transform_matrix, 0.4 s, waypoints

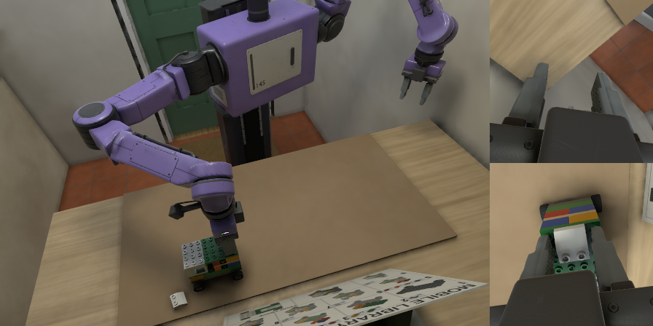R 464 -390 130, 0 0 -100, 95 -31 0, 42. L 396 328 175, 0 0 -100, -95 -30 0, 48. Base. Camera 826 -497 754, -63 31 -71, 53 84 -10
right matrix: 0.310 0.951 0.002 0.464 0.951 -0.310 -0.002 -0.390 -0.001 0.002 -1.000 0.130; gripper: 0.042
left matrix: 0.304 -0.953 -0.003 0.396 -0.953 -0.304 0.001 0.328 -0.002 0.002 -1.000 0.175; gripper: 0.048
base: 0.000 0.000 0.000

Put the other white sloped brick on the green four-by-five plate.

right matrix: 0.310 0.951 -0.001 0.464 0.951 -0.310 0.001 -0.390 0.000 -0.001 -1.000 0.134; gripper: 0.045
left matrix: 0.308 -0.951 -0.003 0.396 -0.951 -0.308 -0.003 0.327 0.002 0.004 -1.000 0.175
base: 0.000 0.000 0.001
